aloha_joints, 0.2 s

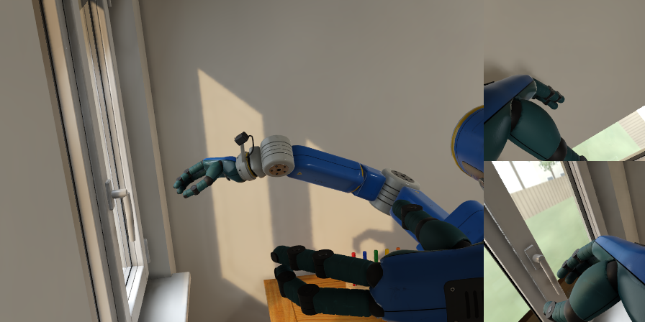R joints 50 90 -20 103 -123 57 -64, 662 -398 1320, 78 46 -41, 53 -85 4, 39, tips 15 21 124, 21 73 125, 4 76 125. L joints 27 86 60 111 101 -86 114, 343 352 1521, 53 -85 1, -84 -52 13, 96, tips 15 12 123, 21 -106 124, 4 -106 125. Torso joints 609. Base. Camera 363 782 1711, 13 -95 -27, -99 -11 -9
[0.464, 1.493, 1.044, 1.941, 1.762, -1.495, 1.988, 1.00, 0.015, 0.012, 0.123, 0.021, -0.106, 0.124, 0.004, -0.106, 0.125, 0.878, 1.563, -0.349, 1.797, -2.146, 1.003, -1.124, 0.40, 0.015, 0.021, 0.124, 0.021, 0.073, 0.125, 0.004, 0.076, 0.125, 0.609, 0.000, 0.000, 0.000]

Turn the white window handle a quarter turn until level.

[0.464, 1.493, 1.044, 1.941, 1.762, -1.495, 1.987, 1.00, 0.015, 0.012, 0.123, 0.021, -0.106, 0.124, 0.004, -0.106, 0.125, 0.955, 1.467, -0.432, 1.607, -2.129, 0.982, -1.335, 0.44, 0.015, 0.018, 0.124, 0.021, 0.076, 0.125, 0.004, 0.076, 0.125, 0.609, 0.000, 0.000, 0.000]
